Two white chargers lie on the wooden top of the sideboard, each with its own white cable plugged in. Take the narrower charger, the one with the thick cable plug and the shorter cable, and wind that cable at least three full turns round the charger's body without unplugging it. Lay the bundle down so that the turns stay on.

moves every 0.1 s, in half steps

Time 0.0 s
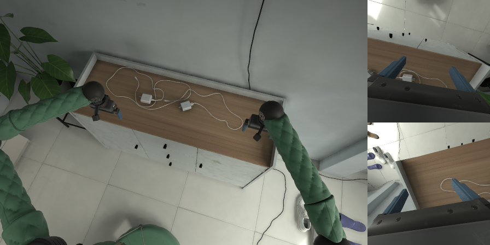C567 R577764347500600500404500529110e616726228 L402771376500600500404500529110e287734327

R499496498500500500460 L499498498500500500460
R482504518497504503500 L506498507500506500460
R453516547493510506500 L514498519500514500460
R431526572490514509500 L522500531500522500460
R427528578490516509500e454510607 L523502537500524500470
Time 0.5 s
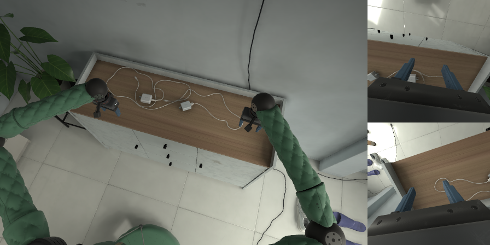C567 R568768358495600495407497536070e612727239 L405772381500600500408500539058e290734329

R426528576489518512500e448508609 L525500534500526500500
R425526572489518512500e446512601 L525496534502526499500
R425526572489518512500e442520600 L527496536502526499500
R426528574489520512500e437524599 L528498538502528499500
R426530574489520512500e433526599 L528498540500530500500
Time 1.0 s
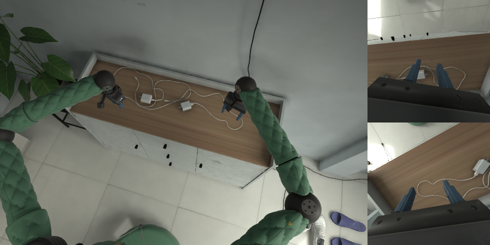C567 R549776377483598486415493552070e599729262 L412772391500600500420500560040e299734335

R425532572487522514500e429532598 L531500541500530500500
R425530570487522514500e426532590 L534500544500532500500
R426532567486524515500e421534587 L535500548502534499500
R425532565486524515500e417538587 L537498550502536499500e561506532
R427532563484526517500e418542582 L538496551502536499500e563502532
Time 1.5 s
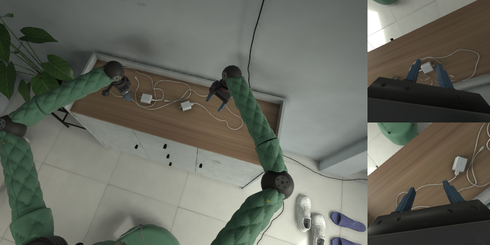C567 R532784394469593478427491568070e582736283 L420773402500600500439500579040e310735342

R427532559484526517500e415542575 L540496551502538499500e565498531
R436534552484526517500e416544570 L540502551500538500500
R440530545484526517500 L540500553500538500500
R445528539484528517500 L542500552502538499500
R451526531484528517500 L540498551502538499500
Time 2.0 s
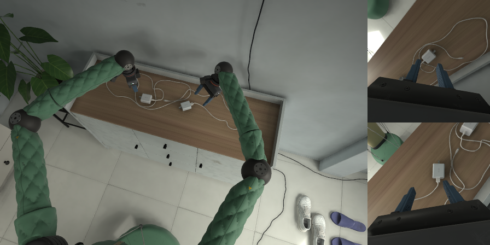C567 R513793409448582474448494585070e566745296 L431773418500600499472501596040e324734348

R453526524484526517500 L540498551502538499500e576500526
R459526518484526517500 L540498553502538499500e578498523
R464524511484526515500 L540498553502536499500
R476518505487520512500 L530498539502528501500
R488504501 L515496516502514501500
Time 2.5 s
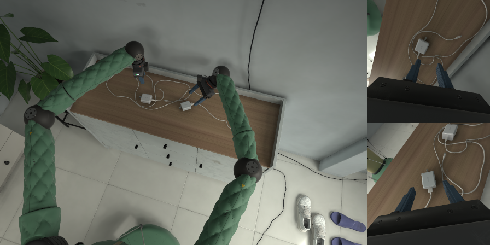C567 R505800413434571476467501594070e560754299 L439774430500600499501501600040e339733353

L502494501
hold
R501498496
hold
hold
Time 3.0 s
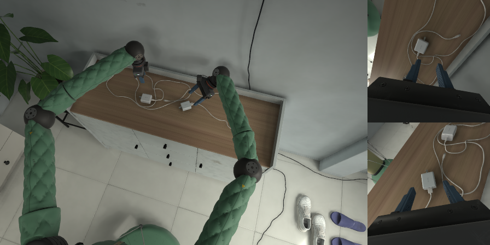C567 R504800413434571476467500594070e560754299 L439774430500600500501500600040e339733353

R501496498 L503494497
hold
hold
L501496496
hold
R499502496500502500492
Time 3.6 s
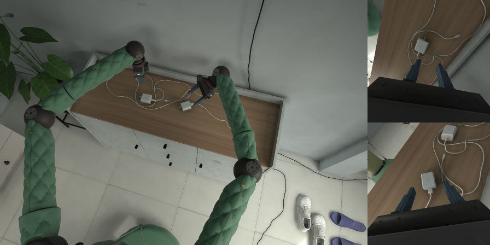C567 R504799413434571476467500594070e560754299 L440774430500600500501500600040e340733353

R494516493
R489532491
R485540490e472526512
R483540490e472524512
R481538491
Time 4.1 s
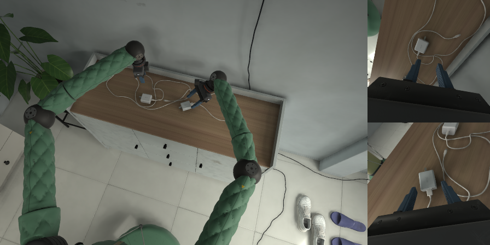C567 R501809411433571477467501595062e560758299 L440773430500600500501500600040e340732353

R483536490
R490520493
hold
hold
R501496498500500500460
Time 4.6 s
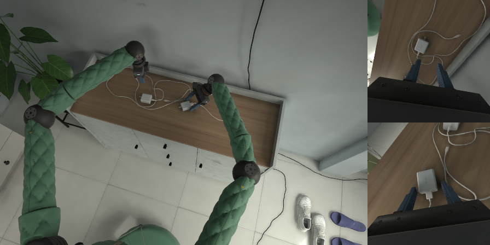C567 R499813410433571477467501595062e560761298 L440774430500600500501500600040e339733353

R501496498500500500460
R501496498500500500460
R501496498502500499460
R501496498502500501490
R501498496501500502490
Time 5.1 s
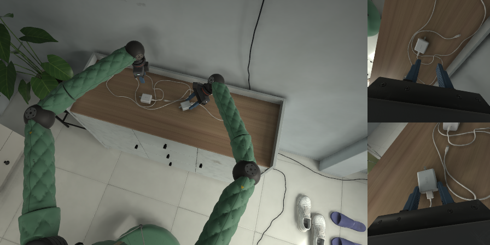C567 R499813411433571477467500595044e560761298 L440774430500600500501500600040e339733353

R499498496500500500490
hold
hold
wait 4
R501496496
R503494495
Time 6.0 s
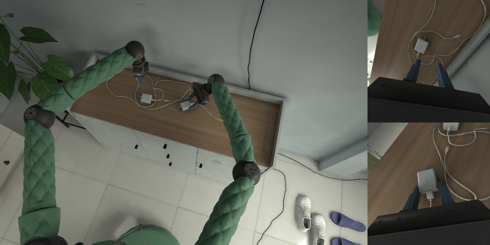C567 R499813410433571477467500595044e560761298 L440774430500600500501500600040e340733353

hold
hold
hold
R500476494500506500500 L542500502500508500500
R503456489500510500500 L586506508500516500500
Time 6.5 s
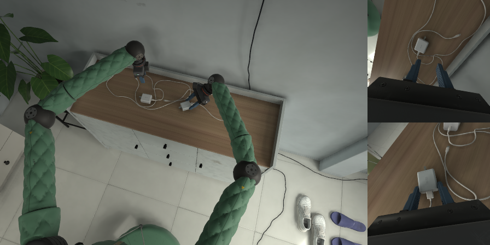C567 R499811410433571478469500595044e562761297 L442774431500600500503500600040e342733353

R512442484501514502500 L615512508500522500500
R517444478501516502500e528486483 L613514509500524500500e627510513
R520442475500516500500e533480478 L609518508502524499500e628510511
R527440471500516500500e536480475 L606520507502524499500e628512504
R538440466500516500500 L601526504502526499500e627522500
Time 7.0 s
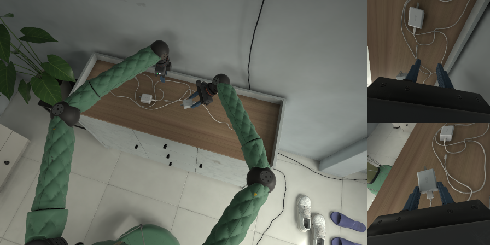C567 R503798405431571487481500598044e574754289 L470778434500600500523500597040e368734357

R551440462501518502500 L603532503500528500500e636526494
R564442454501520502500e556490448 L598538501500528500500e630526489
R571446450498520501500e556486442 L591542498502528499500e623526487
R578442446500518500500e557478438 L580544497502528499500
R578456446500516500500e548492444 L563546494502526499500
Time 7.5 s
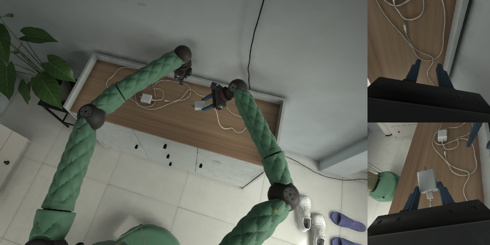C567 R520784394429571499498500600044e592749271 L495789434500600499546501589040e395737355

R582458447500514500500e545496441 L551546496502524499500
R582462447498514501500e541492442 L544546493502522499500
R584466446498514501500 L539546491501520498500
R581470449500512500500 L533542490499518498500
R553480466500508500500 L517526493500512500500
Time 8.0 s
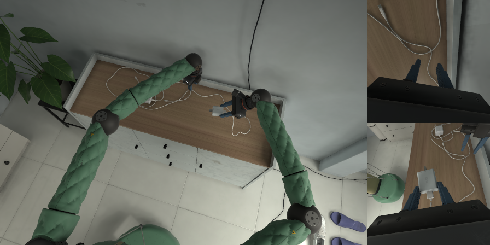C567 R542776380430571508511500599044e606745252 L506801433500600499562500578040e408744352

R517490487
L494496500
hold
R498496499
L499496496
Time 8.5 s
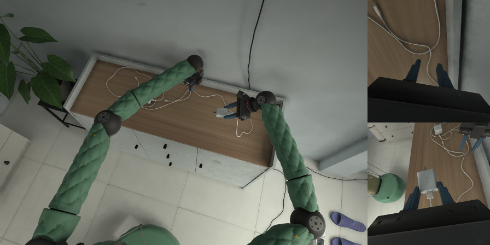C567 R545775379430571508512500599044e607745249 L507803433500600500564500577040e409744351

R496496499
R494494500
hold
L497496497
hold
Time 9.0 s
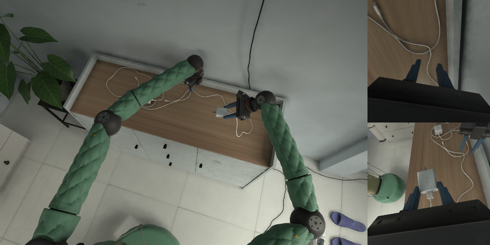C567 R544775379430571508512500599044e607745250 L507803433500600500564500577040e409744351

hold
L503518497500500500494
R498496499 L509540495
L510556493
L508550493500500500494
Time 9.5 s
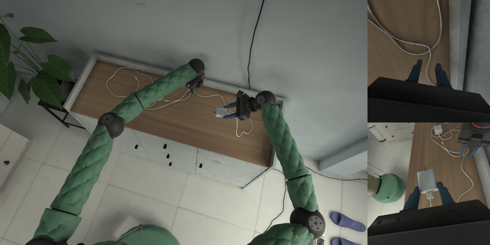C567 R544775379430571508512500599044e607745250 L509811433499600500564501577028e411748350

L504540493
L501524496501500498494
L495512497
hold
hold
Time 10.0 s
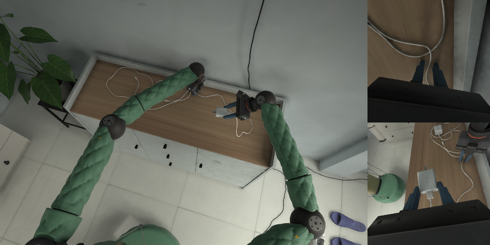C567 R544775379430571508512500599044e607745250 L510816432500600500564500577022e412752350

hold
L497498497
L497496497500500500494
hold
L497496497500500500494
hold
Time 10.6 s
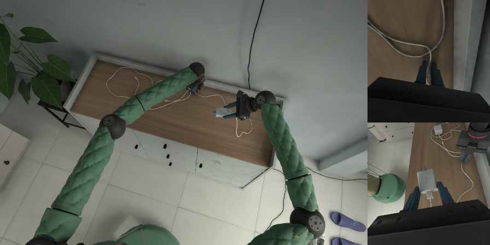C567 R544775379430571508512500599044e607745250 L510816432500600500564500577011e412752350

L497496497500500500496
hold
L498496499500500500497
hold
hold
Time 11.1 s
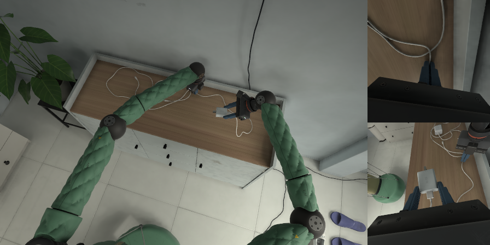C567 R544775379430571508512500599044e607745250 L510816432500600500564500577002e412752350

L497496497
hold
L497496497500500500504
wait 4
R499486496501502504500 L491452492498496494500e510486499
R502476493502502508500 L484408488497492488500e480466510
R506468486503504510500 L470382482494488485500e457460517
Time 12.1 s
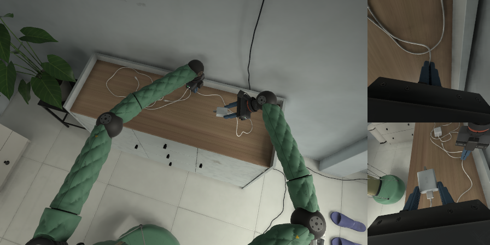C567 R545773379428569509513500599044e607745249 L509808432503600499562499578002e407747352

R509466481502504508500 L461392472492488486500
R516466475502504508500 L449400467492488488500
R519466472501502510500 L441408463494490487500
R525464470501502510500 L432414459494490487500
R524464468500502508500 L427420457492490488500e410488507
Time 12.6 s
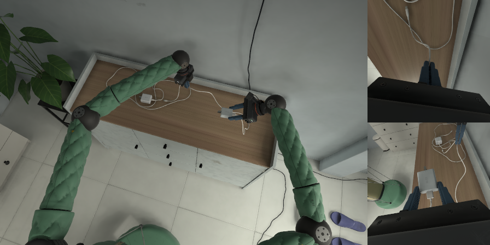C567 R549765373423563513516500599044e611745241 L496783423515599496554496584002e381741356

R525464464502502508500 L422426454493490490500e409488503
R526462461502504508500e512496471 L419430451493490490500e409494502
R529464462502504508500 L416434449493492490500e412500497
R529462462502502508500 L412436449493492490500e410502493
R528466461502502508500 L412440449493492490500e409504489
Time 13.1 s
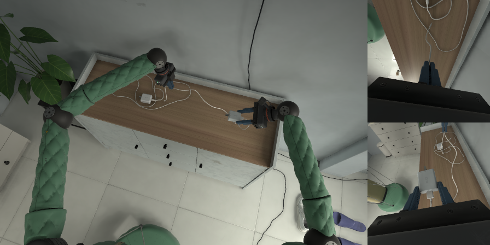C567 R557757364420557516519499598044e615743230 L476767411524597493546495589002e353738355

R530468460500502508500 L412444447493490490500e405504482
R532466459500502508500 L412446447493490490500
R530468460500502508500 L409446445495492489500
R530466460502502508500 L409446445495492489500
R530470460502502506500 L411448445493492490500
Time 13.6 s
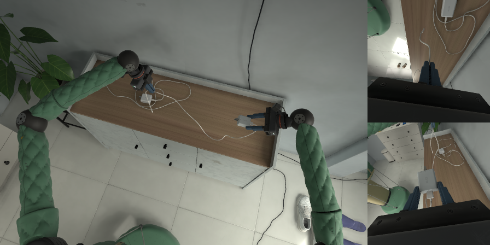C567 R565749354416551518521499598044e619743219 L454754398534594491538495592002e326738349

R532472459502502508500 L409450445493490490500e418500468
R532474459502504508500 L411448445493490490500e414500463
R532476459500504508500 L413448444495490489500e417500459
R532476459500502508500 L413446444494490487500e418498455
R530482460503502510500 L413446444492490488500
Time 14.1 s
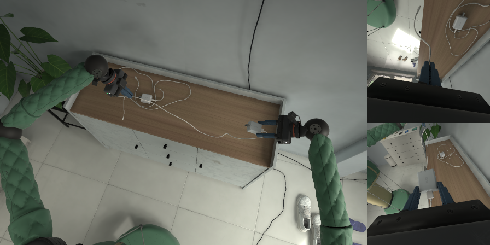C567 R574743344414545521524500597044e621743207 L432741384543590491529496596002e302737337

R531484462503504510500e504506472 L416440447492490486500
R531488464503504512500 L422432446491488484500
R528500469501506510500 L430424445491486484500
R515528487499512502500 L457414454492488488500
R505550509496518493500 L483398463495494491500
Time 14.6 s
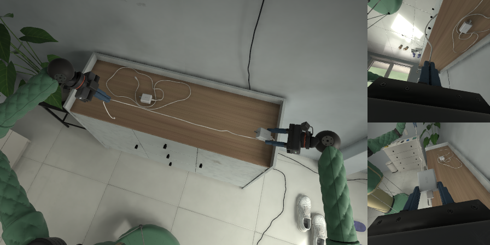C567 R581744336412539527530500596044e622744196 L415724371555583491518499598002e284734325

R493564525494522487500 L503392468497498497500e523460516
R484560532492524481500 L511392468
R478548531492524479500 L517388464
R475536528492522481500 L515398466
R482518518496514487500 L510434478
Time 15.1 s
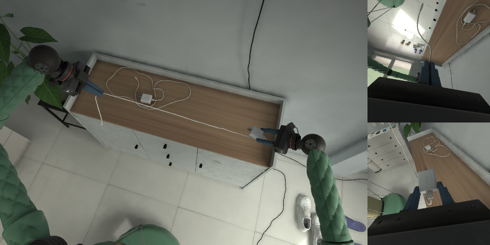C567 R577758344425552540548501588044e622744196 L418697363556582490517500598002e291723329

L504472491
hold
L496498499
R499496498500500500500
hold
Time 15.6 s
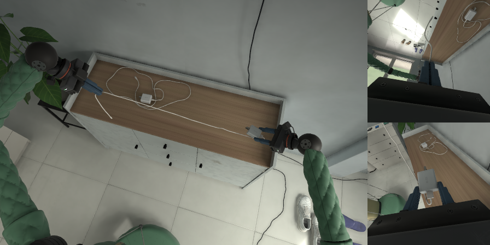C567 R576760345427555542550500587044e622744196 L419694362556582490517500598002e293722330

L493496498
R499498498 L491496498
L491498498
hold
hold
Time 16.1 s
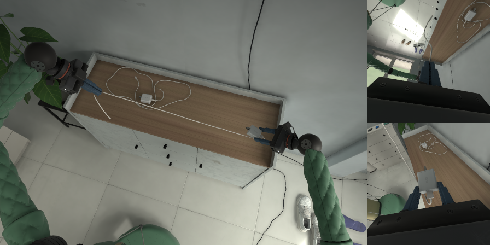C567 R577760345427555542550500587044e622744196 L418694362556582490517500598002e292722330

hold
hold
hold
hold
hold
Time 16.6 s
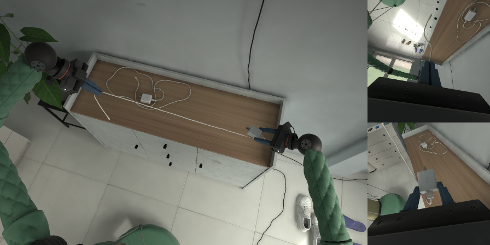C567 R577760345427555542550500587044e622744196 L418694362556582490517500598002e292722330

hold
hold
hold
hold
hold
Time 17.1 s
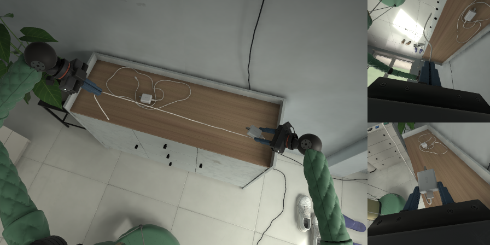C567 R577760345427555542550500587044e622744196 L418694362556582490517500598002e292722330

hold
hold
hold
hold
hold
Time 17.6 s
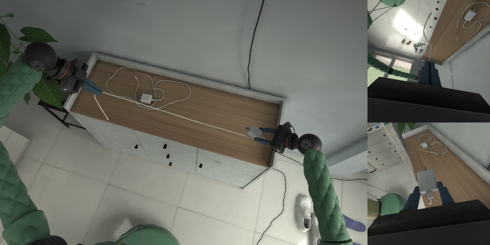C567 R577760345427555542550500587044e622744196 L418694362556582490517500598002e292722330

R482512503496502493500 L510454493e525476514
R464528511492502486500 L525410486e549452525
R452538514491500482500 L538388481e568438532
R452538514490498480500 L544396479e569438528
R445538510490494480500 L550398477
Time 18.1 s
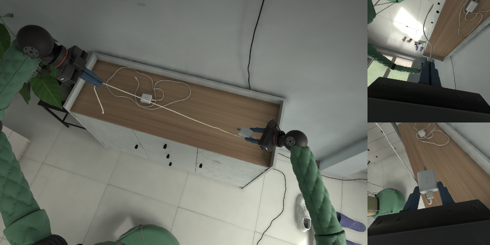C567 R569768348434565538550500587044e622744201 L426675359556582490517500598002e303710334

R438538508491490482500e492496559 L553400476
R430546504491488482500 L560404478
R425548501490486480500 L567410479
R419554494490484480500 L577418480e590440517
R411554488491482478500 L585426484e596440514
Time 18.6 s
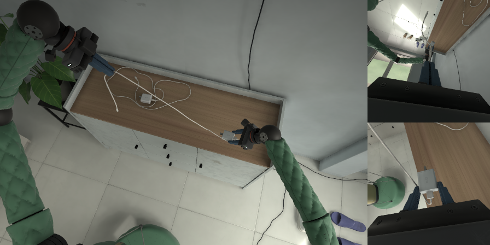C567 R549782348444579523539501592044e620743214 L445650354556582490518501598002e323693339

R405550482491482478500 L592434486e597446511
R402542477492482479500 L595442491e600450508
R404530465494484481500 L592452502
R411522451496484485500 L588464516
R426508426498484494500 L573478543
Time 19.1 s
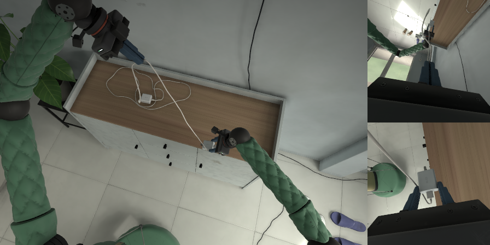C567 R526791340455589511525500597044e617743226 L469638355556582489518501598002e347679340

R447494403501484502500e510504464 L553492568
R458482391502486508500e518498439 L543506583
R458472391501486510500e516494439 L538512581
R460466391501486510500 L537522583
R463456396501486510500 L534524582e557510508
